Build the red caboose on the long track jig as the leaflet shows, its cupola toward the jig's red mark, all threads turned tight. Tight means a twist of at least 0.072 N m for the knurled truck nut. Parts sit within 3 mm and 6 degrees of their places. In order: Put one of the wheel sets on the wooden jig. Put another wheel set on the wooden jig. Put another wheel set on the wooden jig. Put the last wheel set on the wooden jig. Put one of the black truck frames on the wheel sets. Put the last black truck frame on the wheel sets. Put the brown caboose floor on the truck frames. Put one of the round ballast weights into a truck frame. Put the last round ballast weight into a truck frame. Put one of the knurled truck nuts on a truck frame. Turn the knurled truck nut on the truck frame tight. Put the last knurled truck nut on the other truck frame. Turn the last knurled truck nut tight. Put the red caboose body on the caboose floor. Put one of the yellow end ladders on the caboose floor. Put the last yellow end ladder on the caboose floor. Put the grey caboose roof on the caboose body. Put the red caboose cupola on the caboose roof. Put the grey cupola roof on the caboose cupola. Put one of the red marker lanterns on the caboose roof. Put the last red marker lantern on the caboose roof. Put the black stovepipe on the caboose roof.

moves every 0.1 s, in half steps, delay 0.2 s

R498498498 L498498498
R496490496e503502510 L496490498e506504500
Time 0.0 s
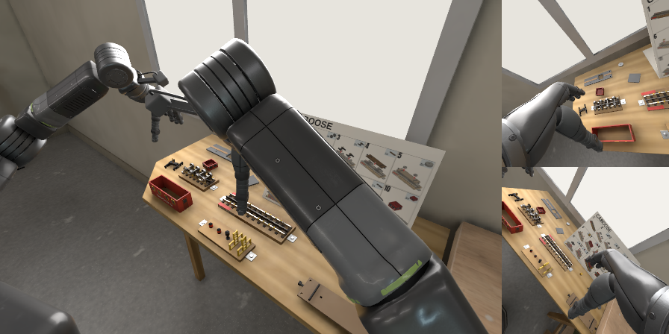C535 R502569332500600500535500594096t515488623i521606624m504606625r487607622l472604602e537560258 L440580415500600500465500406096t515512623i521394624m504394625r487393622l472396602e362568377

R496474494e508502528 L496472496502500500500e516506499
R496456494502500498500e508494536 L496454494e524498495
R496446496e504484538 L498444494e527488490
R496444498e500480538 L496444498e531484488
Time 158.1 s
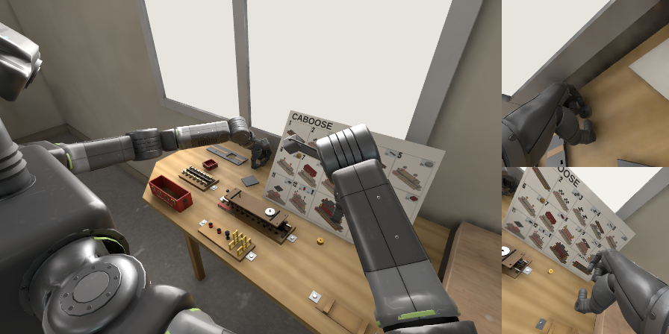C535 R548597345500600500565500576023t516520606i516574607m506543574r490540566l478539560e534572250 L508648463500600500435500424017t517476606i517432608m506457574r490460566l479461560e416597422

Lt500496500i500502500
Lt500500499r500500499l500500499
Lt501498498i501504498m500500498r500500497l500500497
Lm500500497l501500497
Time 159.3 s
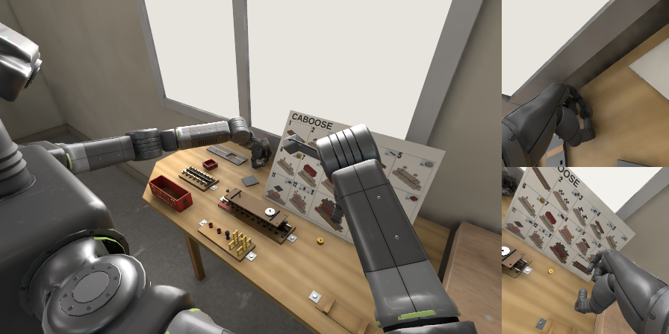C535 R548597345500600500565500576023t516520606i516574607m506543574r490540566l478539560e534572250 L508647463500600500435500424012t518473607i518435608m506457567r491460560l479460554e416597422

hold
L498490498
L498482498t499498498m500499499r500498499e500486504
L498476500
L496476502
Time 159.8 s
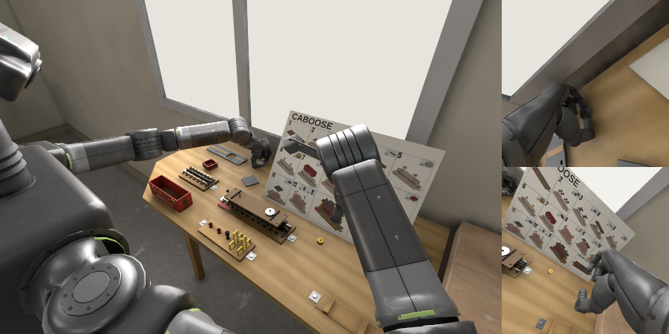C535 R548597345500600500565500576023t516520606i516574607m506543574r490540566l478539560e534572250 L508647463500600500435499424013t518473607i518435608m506456566r490459558l479459553e416597422

L496472500
L496468494
L490466471
L481466443
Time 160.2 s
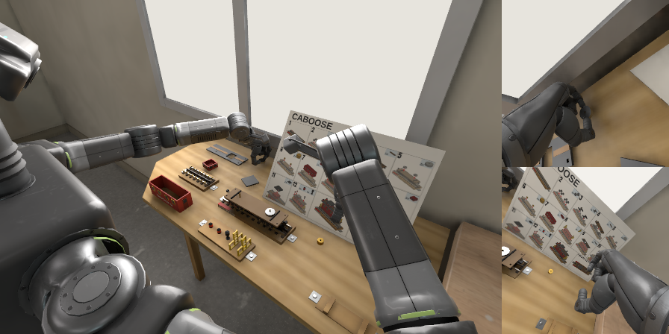C535 R548597345500600500565500576023t516520606i516574607m506543574r490540566l478539560e534572250 L508643463500600500435500424013t517473606i518435608m506455565r490458557l479459552e415594423

L473464419
L468462408
L468462402e473496514
L468464400e483492509
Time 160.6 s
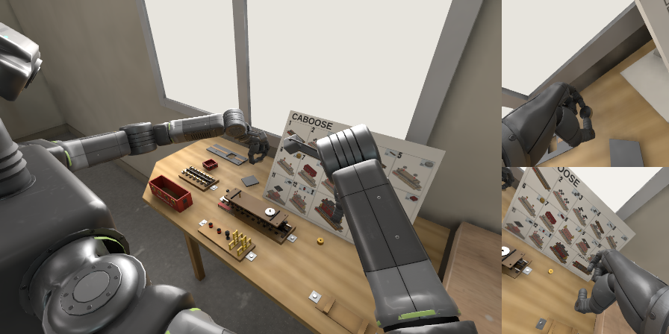C535 R548598345500600500565500576023t516520606i516574607m506543574r490540566l478539560e534572250 L505636453500600500435500424013t517473606i518435608m506455565r490458557l479459552e410594426

L468464400e490494505
L468466398498500500500e498496502
L468468398
L468470398
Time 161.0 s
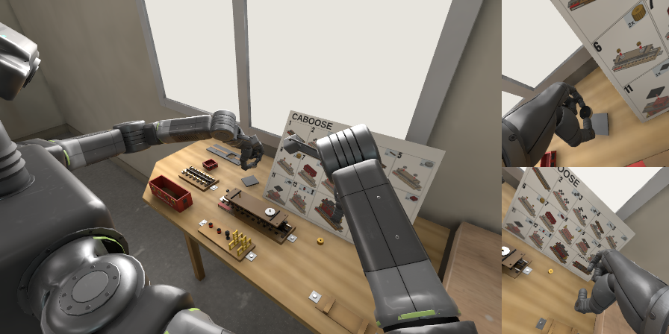C535 R548597345500600500565500576023t516520606i516574607m506543574r490540566l478539560e534572250 L498628430500600500435501424013t517473606i518435608m506455565r490458557l479459552e405593429

L470474398
L470484400
L475502419
L481516443e513510491
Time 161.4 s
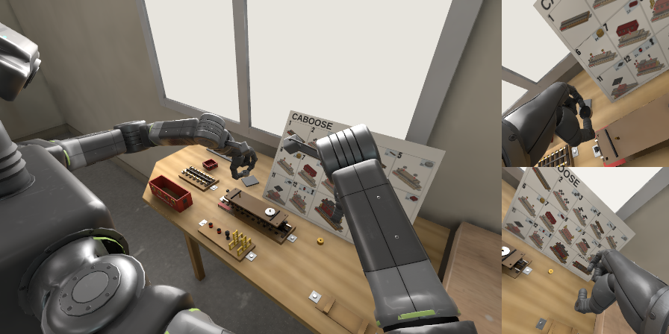C535 R548597345500600500565500576023t516520606i516574607m506543574r490540566l478539560e534572250 L492623410501600500436501424013t517473606i518435608m506455565r490458557l479459552e408594427

L488524473
L495520490
L498514498
L498508500
